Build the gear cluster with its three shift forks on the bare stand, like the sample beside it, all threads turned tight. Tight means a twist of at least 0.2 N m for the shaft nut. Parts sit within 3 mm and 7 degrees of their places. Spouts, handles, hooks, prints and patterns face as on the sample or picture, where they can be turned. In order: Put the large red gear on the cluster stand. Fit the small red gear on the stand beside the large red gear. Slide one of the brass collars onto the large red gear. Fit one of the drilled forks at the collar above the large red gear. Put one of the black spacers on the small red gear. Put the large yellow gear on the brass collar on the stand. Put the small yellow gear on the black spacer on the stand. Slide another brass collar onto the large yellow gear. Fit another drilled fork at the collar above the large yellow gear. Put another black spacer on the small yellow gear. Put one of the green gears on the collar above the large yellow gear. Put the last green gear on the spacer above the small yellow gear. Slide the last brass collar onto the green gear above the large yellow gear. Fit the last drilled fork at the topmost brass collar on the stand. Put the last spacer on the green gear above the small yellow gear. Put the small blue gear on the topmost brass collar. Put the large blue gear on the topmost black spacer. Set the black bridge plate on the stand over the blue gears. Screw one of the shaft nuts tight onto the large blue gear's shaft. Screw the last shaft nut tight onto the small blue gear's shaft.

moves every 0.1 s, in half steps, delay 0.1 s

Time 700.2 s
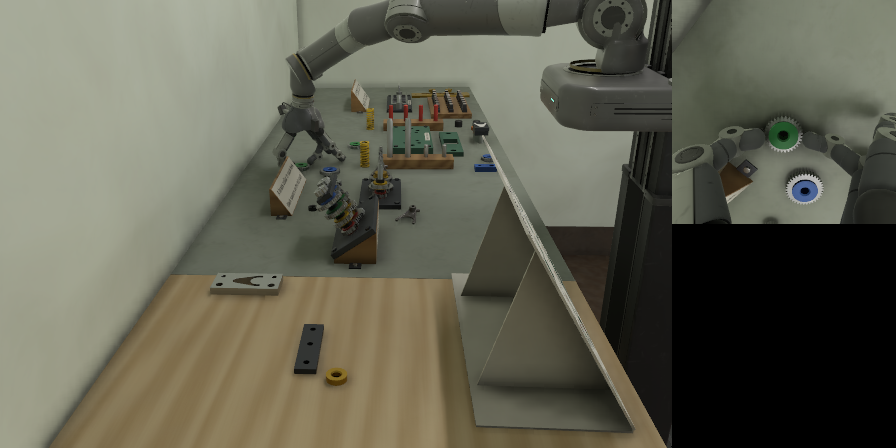C523 R471640686492599510579500562041t500466658i530622659m500531660r470621660e538534611

Rt500506500m500495500
Rt500502500m500495500
Rt500502498i500502498m500496498r500503497
Rt500504497i500498501m500491496r500499500
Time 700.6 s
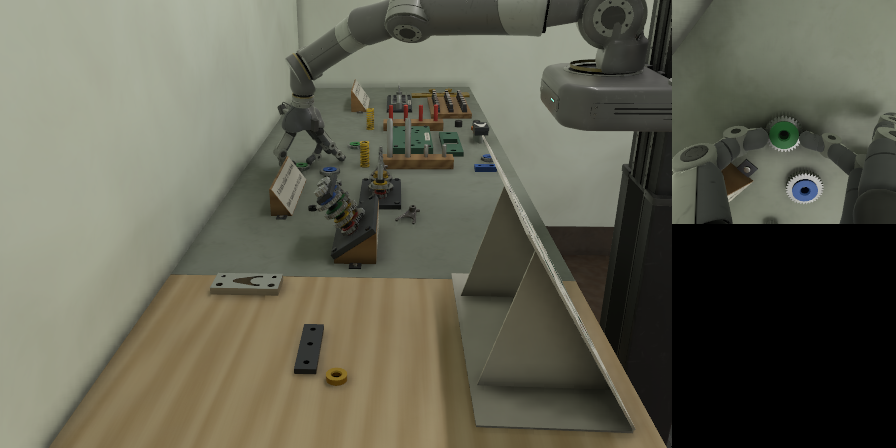C523 R471640686492599510579500562037t500468659i530622660m500529661r470621661e538534611

Rt500508496i500494505m500488494r500495504
R500498500t500508497i500493506m500488495r500494505
R500492500i500494504m500487495r500495504
R502480499i500495504r500495503e495490493
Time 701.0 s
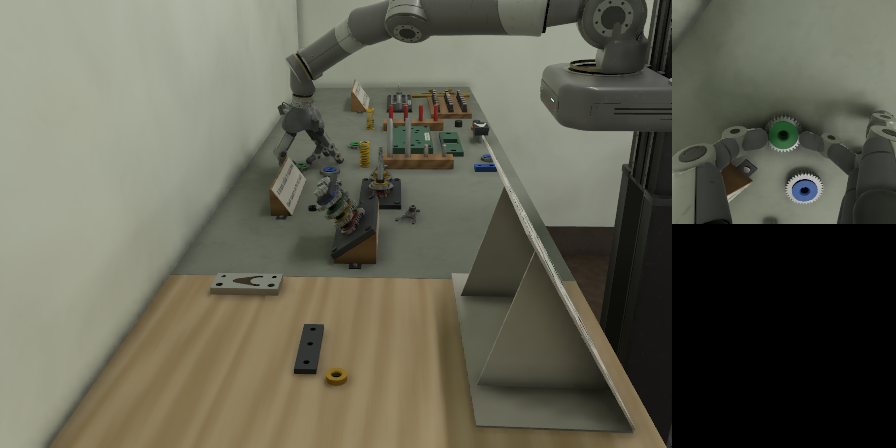C523 R471639686492599510579500562037t500468658i530613667m500529660r470613667e538534611

R504464494i500495503r500496503e495472481
R515442483t500509496i500494504r500497502e491444465
R525424471500498500500r500496503
R539424457i500495503r500498501
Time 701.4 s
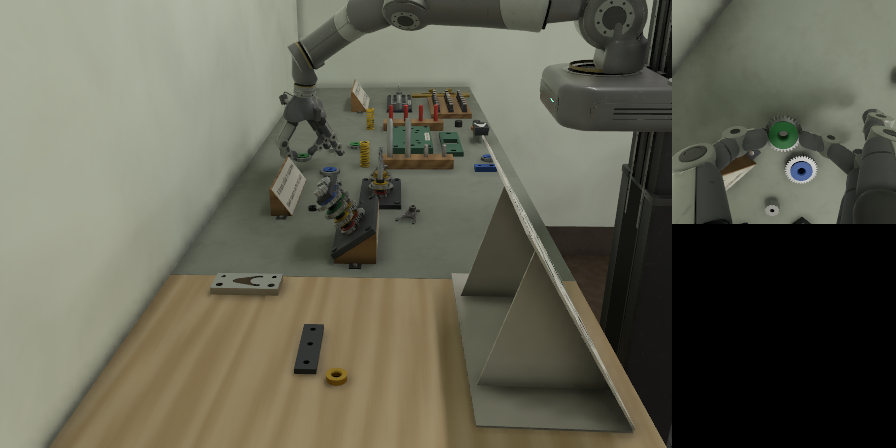C523 R474628683492599511578500562037t500468659i530606671m500529660r470608670e536522604

R550434442
R559444432499498498500
R565454430i500498501r500497501
R568462428i500498501r500496502
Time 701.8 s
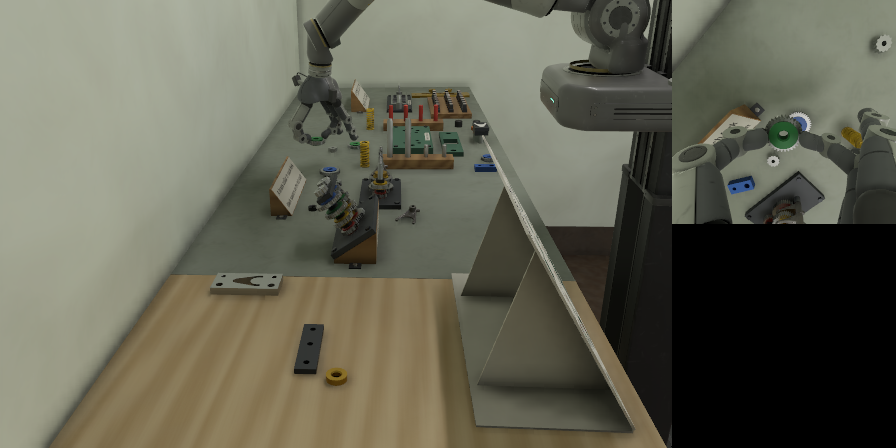C523 R487615669491599511578500563037t500468659i530603673m500529660r470606671e539501588

R568468426499498498500i500498501r500495503
R567470424i500498501r500494503e528436435
R568472426499498496500
R568474426
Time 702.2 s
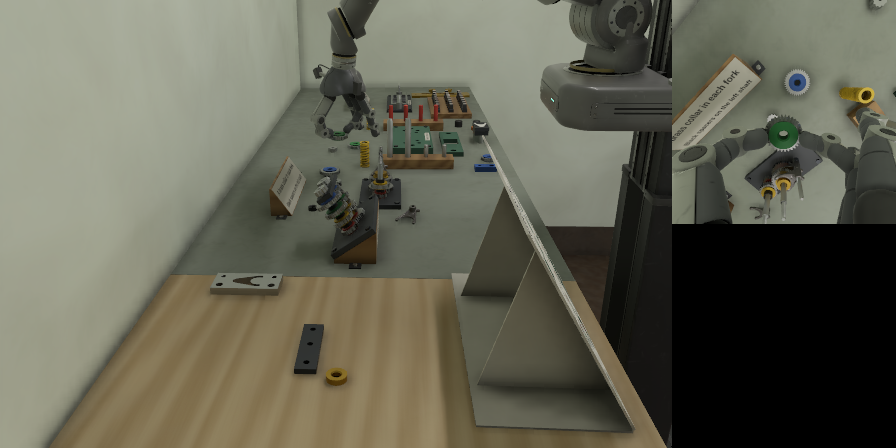C523 R501609653491599510577500564037t500468659i530601674m500529660r470599675e545485573

R570474425499498498500i500498501r500497501
R570474425
R566476427499498498500r500497501
R557488437
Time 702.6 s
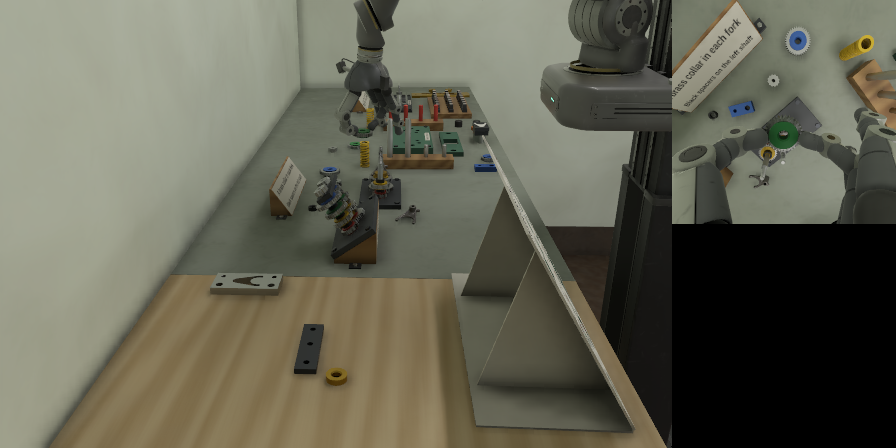C523 R516604637491599510576500565037t500468659i530599675m500529660r470596676e557472562

R545500450
R527512470
R512516487
R504512499
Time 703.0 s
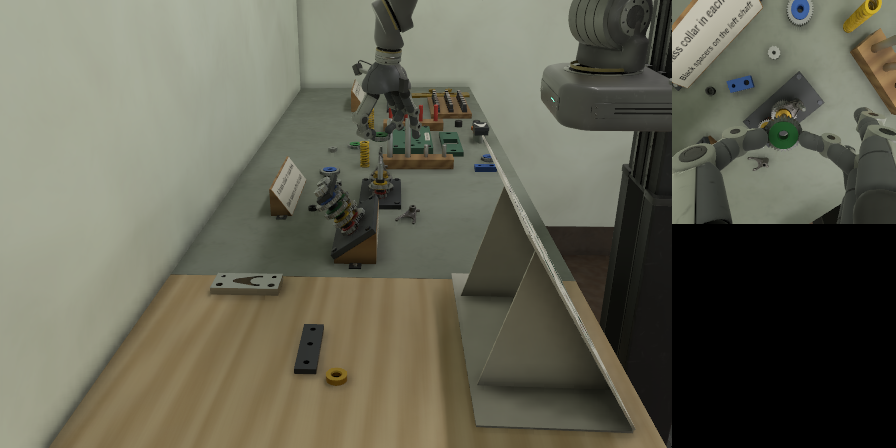C523 R523605629491599510576500565037t500468659i530599675m500529660r470595676e560468558

hold
hold
hold
hold
hold
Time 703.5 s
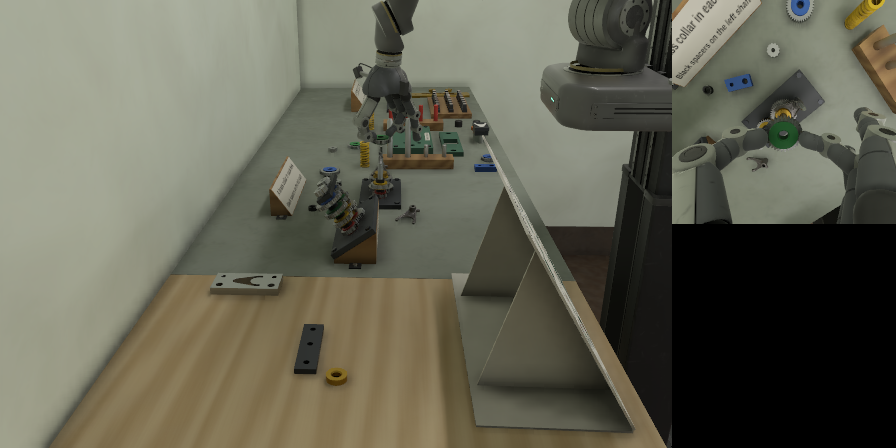C523 R523606629492599510576500565037t500468659i530599675m500529660r470595676e560469559

R502498499
hold
hold
hold
R500512500
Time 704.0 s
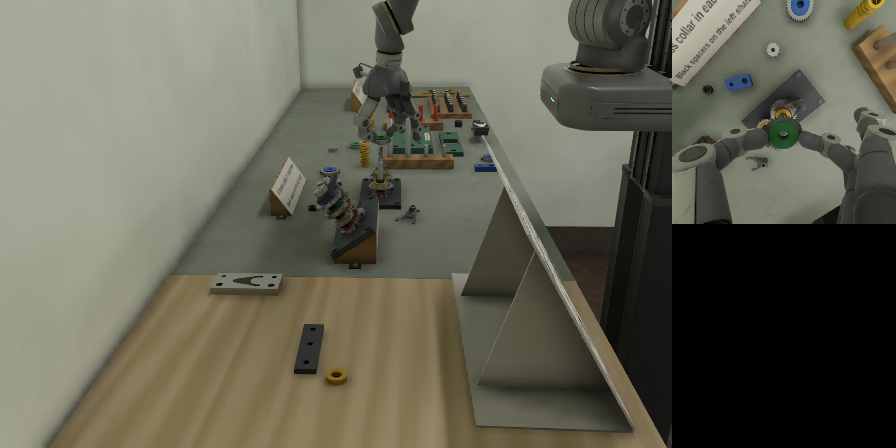C523 R523606629492599510576500565037t500468659i530599675m500529660r470595676e560469559

R500524500
R497534499
R498538501
R502540499
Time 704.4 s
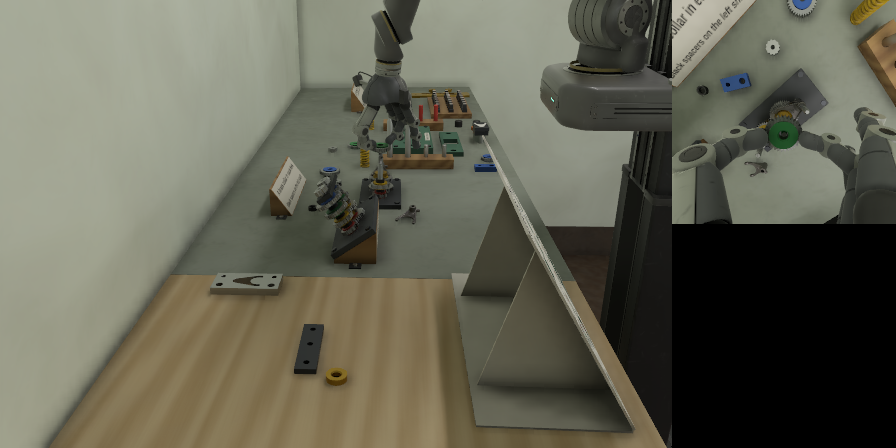C523 R523613629492599510576500565037t500468659i530599675m500529660r470595676e556472561

R502540499
R500540500
R500540500
R500528500
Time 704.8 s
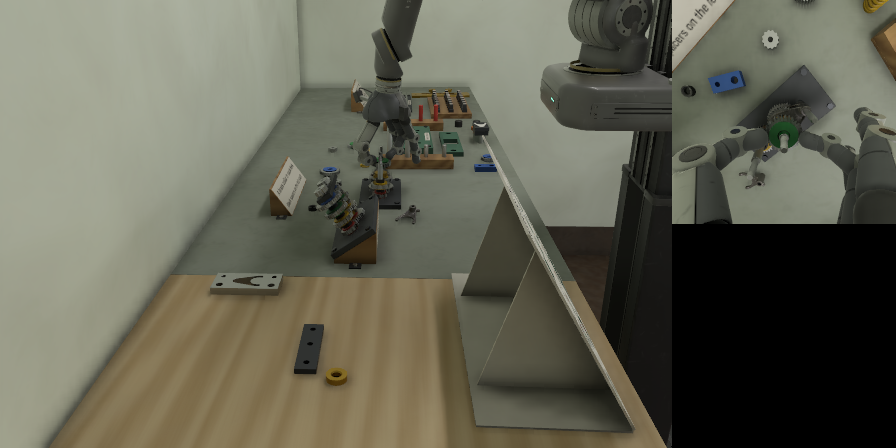C523 R523623629492599510576500565037t500468658i530599675m500529660r470595676e552478564

R500516500
R500506500
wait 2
Rt500504498m500493497
R500496500t500501500m500499500
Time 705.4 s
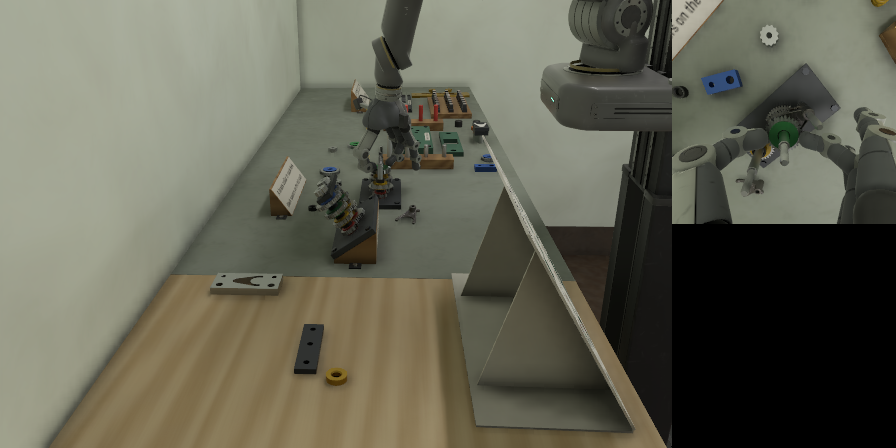C523 R523625629492599510576500565037t500468658i530599675m500529660r470595676e550479565

R500482500t500498500m500502500
R501462502500498500500t500497500m500503500
R500440515t500494500i500507496m500506500r500508496
R496426534500498500500i500515491m500505500r500517491e526470496
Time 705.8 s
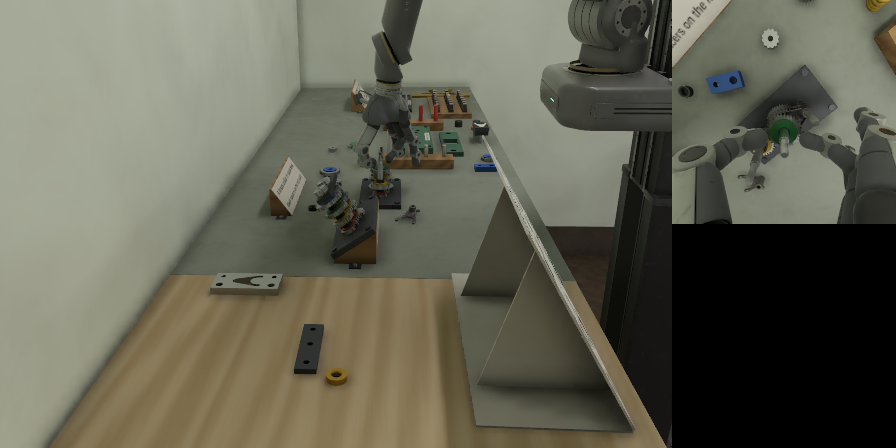C523 R523619630492599510575500566040t500467658i530599675m500531660r470595676e554474564

R493434563500494500500t500497500i500516490r500517491e514480520
R491452587500492500500i500513491r500516490e499494548
R491466602500492500500i500509493r500514489e490502562
R490472605501492502500i500508493r500511491e488508567
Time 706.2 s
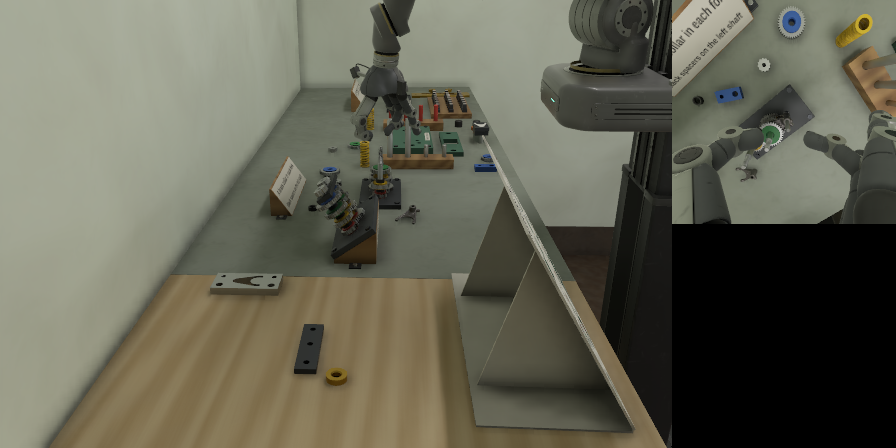C523 R521606645491599510572500569048t500463658i530616664m500535661r470615665e555472572

R489476603501492502500i500507494
R490484605503492501500r500504497
R490494605503492501500
R490506605501490502500
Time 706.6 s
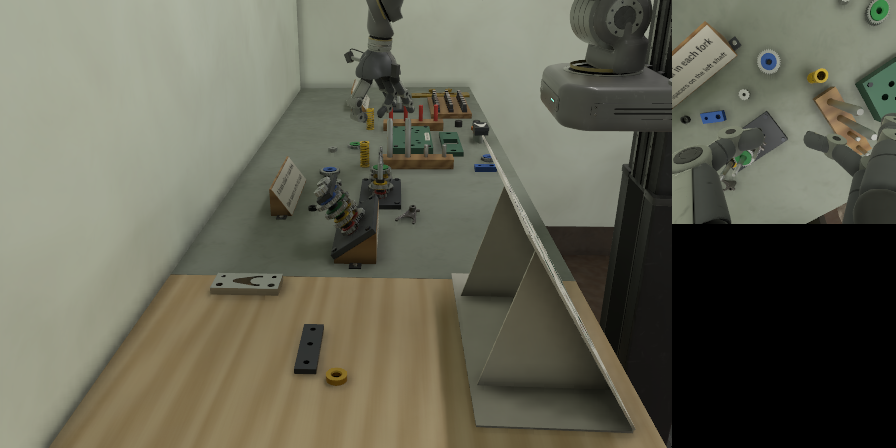C523 R519601668490599510568500574048t500463658i530624657m500535661r470624657e552476588

R489516603501490502500
R490526601501492502500
R491536598503492503500
R490546596503492503500
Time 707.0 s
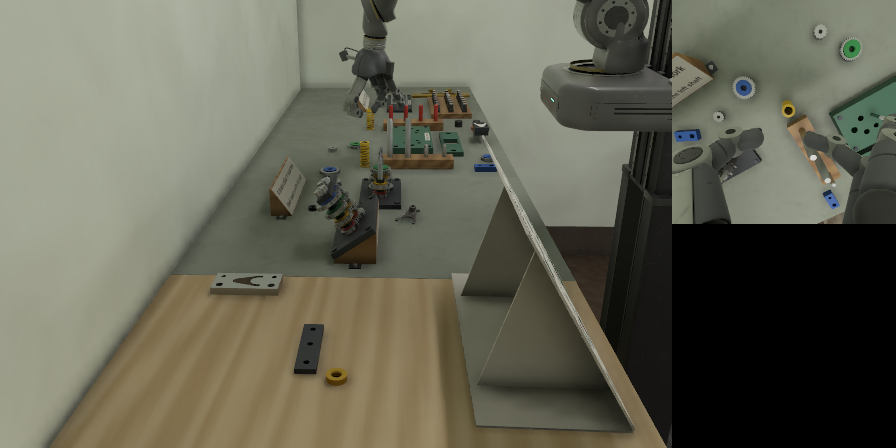C523 R517606691489599509562500578048t500463658i530625657m500535661r470625657e550487607

R490550594501494504500
R489550592501494504500
R489550592503492503500
R489550592503492503500
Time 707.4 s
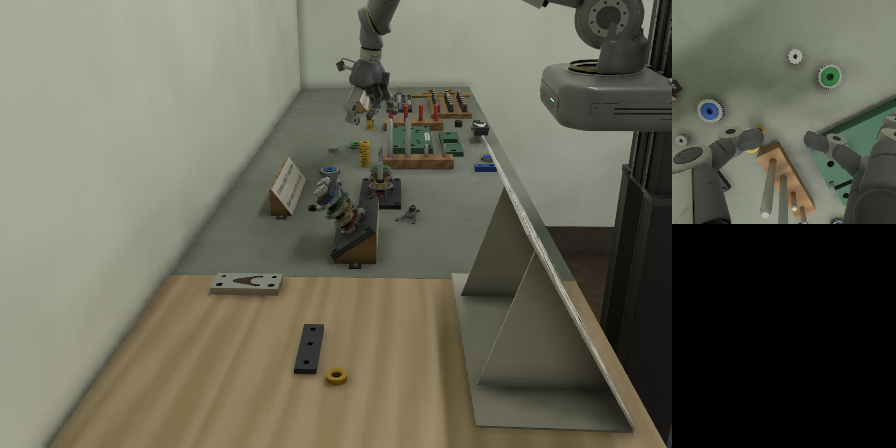C523 R515617712487599509558500582048t500463658i530625657m500535661r470625657e551504626

R490552590501492504500
R489550588501494504500
R492550574503494503500
R493548554
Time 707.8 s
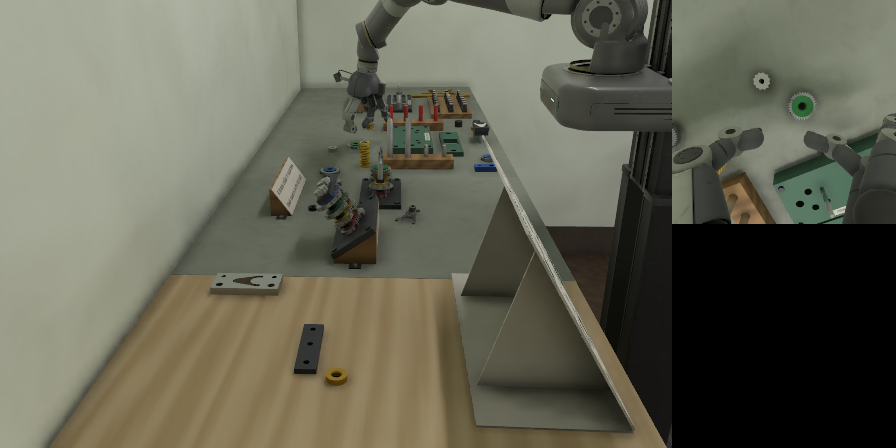C523 R513628732486599508553501585048t500463658i530625657m500535661r470625657e558525643

R493540531503498503500
R494528513
R497514503
hold
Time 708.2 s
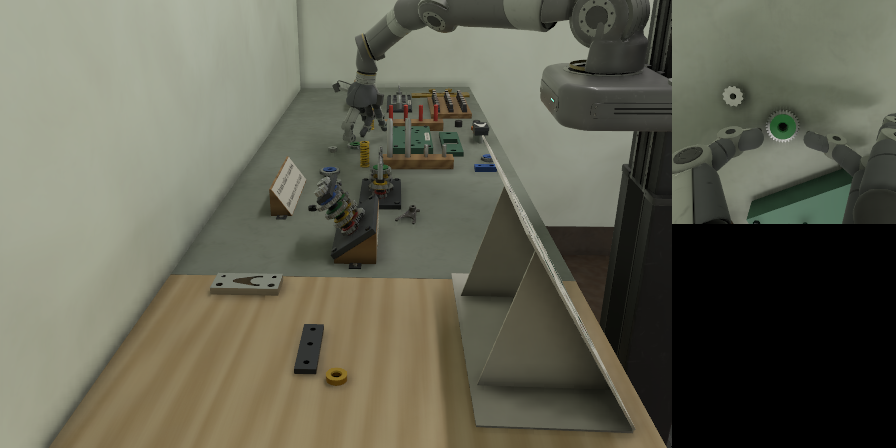C523 R512636738485599509551500586048t500463658i530625657m500535661r470625657e562534647

hold
hold
hold
hold
R497510499
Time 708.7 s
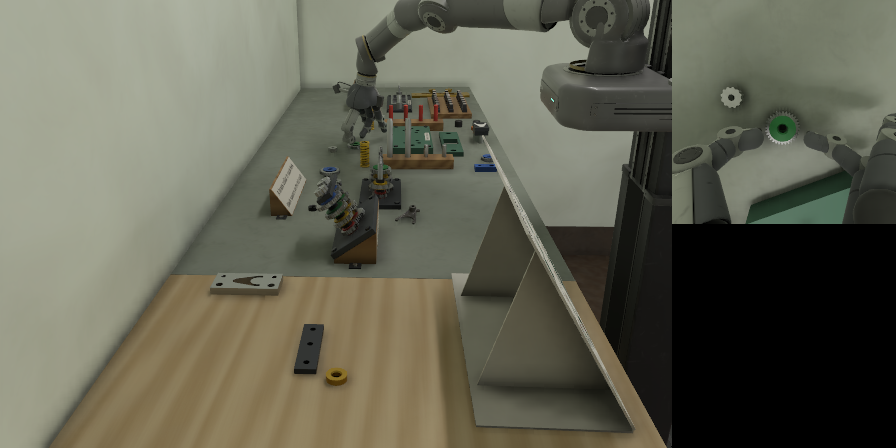C523 R512636738485598509551500586048t500463658i530625657m500535661r470625657e561533647

R496520500
R496522501
R496514501
hold
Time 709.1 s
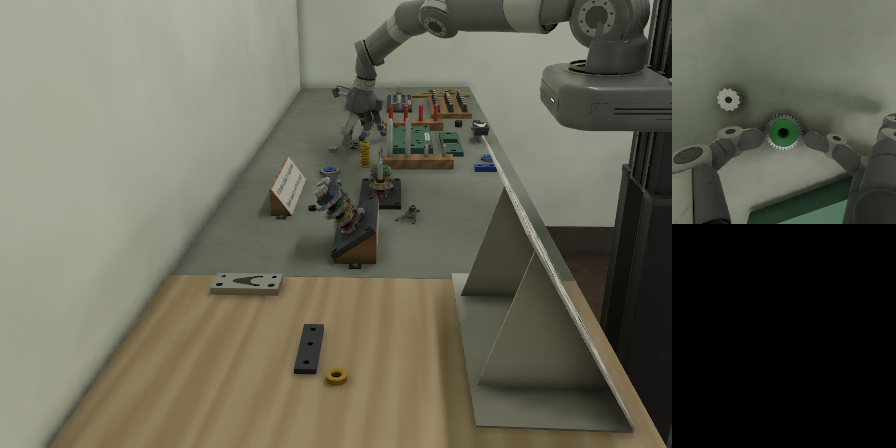C523 R511639738485598509551500586048t500463658i530625657m500535661r470625657e562537648

R500502500
hold
hold
Rt500504500m500496500
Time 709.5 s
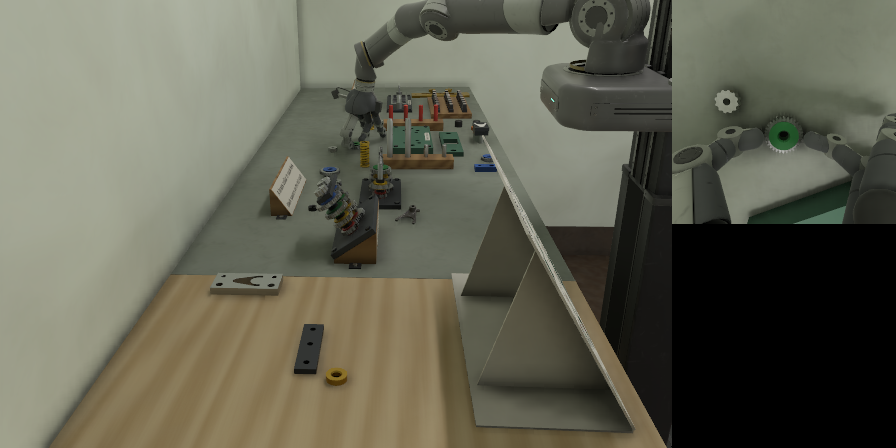C523 R511640738485598509551500586048t500463658i530625657m500535661r470625657e563538648

Rt500505500m500495500
R500498500
Rm500495500
Rt500506500m500495500
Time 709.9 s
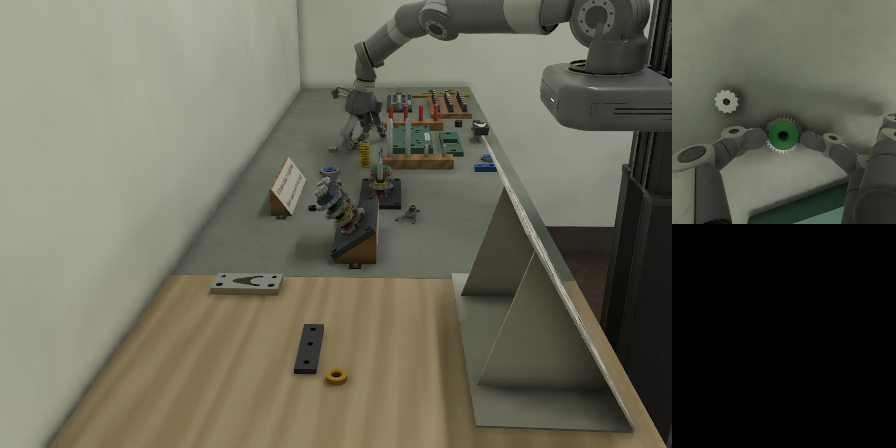C523 R511640738485598509551500586039t500467658i530625657m500530660r470625657e563537648

Rm500495500
Rt500502499m500497499
Rt500504497i500497502m500492496r500497502
Rt500507496i500493506m500488494r500493506
Ri500492506m500487494r500492506
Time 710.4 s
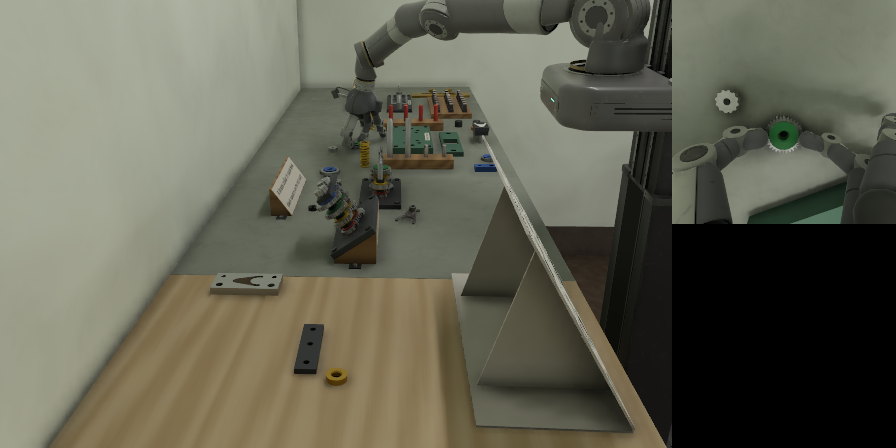C523 R511640738485598509551500586037t500468659i530621660m500529660r470621660e562537648

Rt500509496i500492506r500492506
R500498500i500492506r500492506
R500494500i500492505r500492505
R501480497i500492505r500492505
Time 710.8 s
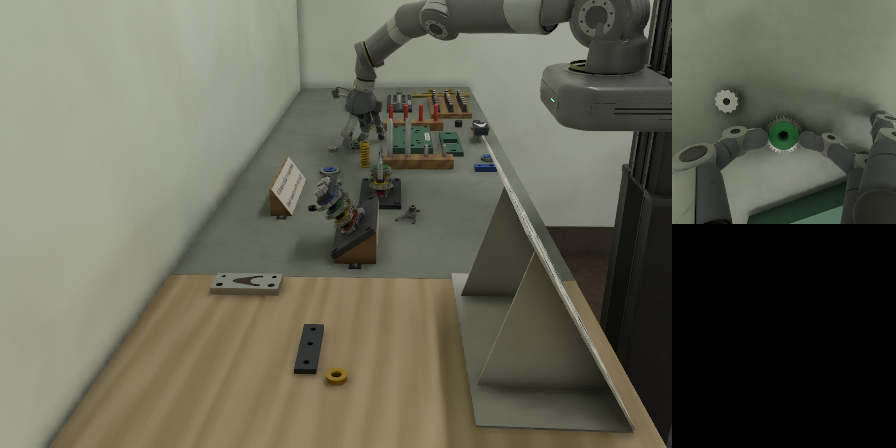C523 R511639738485598509551500586037t500468659i530612667m500529660r470613666e562537648

R499464492i500492505r500492505
R499442477500502500500i500492505r500492505e470438467
R502428456500506500500i500492505r500492505
R505430436500510500500i500492504r500492505
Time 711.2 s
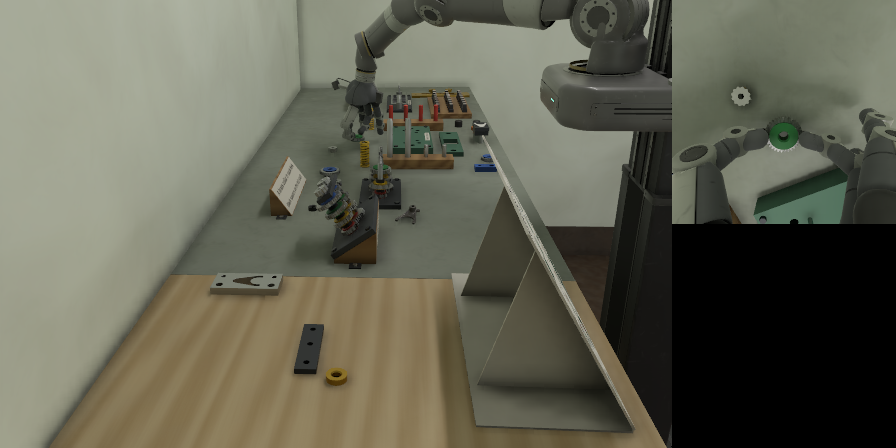C523 R512628733485598510553500585036t500469658i530602673m500529660r470603672e556523641

R509440419499512498500r500493504
R509448413499512498500
R507448409497512499500i500497501r500498501
R508446406497514499500
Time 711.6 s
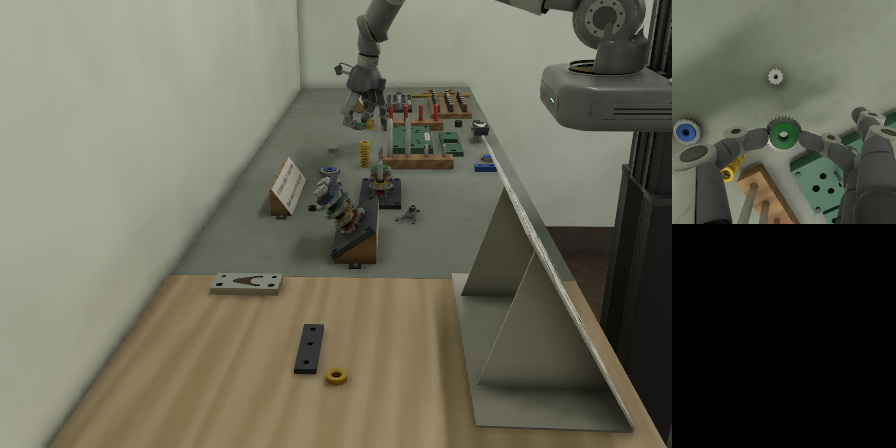C523 R513617715485598511561500579036t500469658i530596676m500529660r470597676e550502624

R509446408499514498500
R507448409499514498500
R508452406499514498500e497442411
R510458404499514498500e499450410
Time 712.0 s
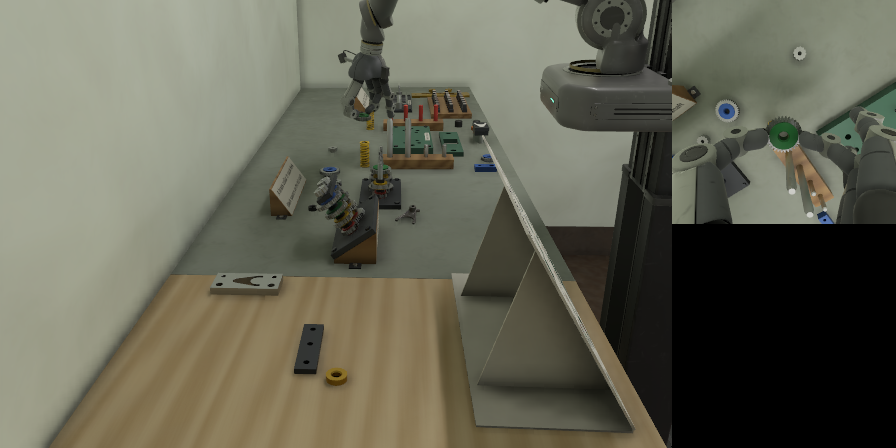C523 R515605694486598513569500573036t500469658i530595676m500529660r470597676e549486604

R509464402497514499500
R508472400497514499500
R510480399499516498500
R509486396499516498500
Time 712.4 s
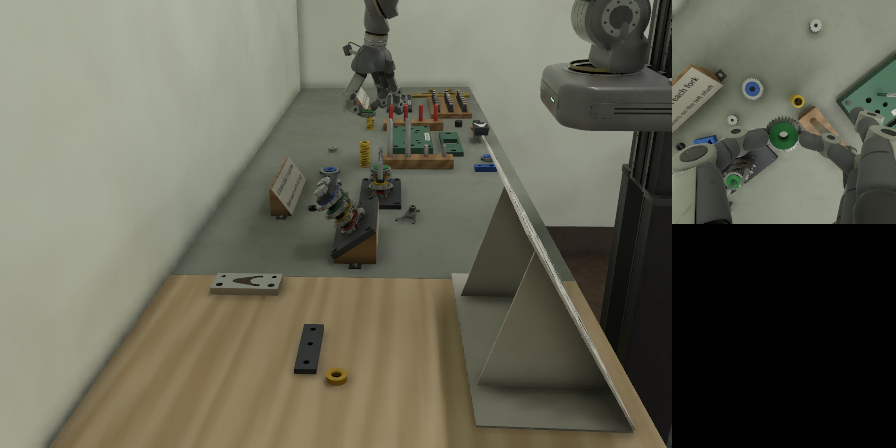C523 R517599672488598514577500564036t500469658i530595676m500529660r470597676e552476585

R509492396499516498500
R509500398499514498500
R509506398499514498500
R509506398499516498500
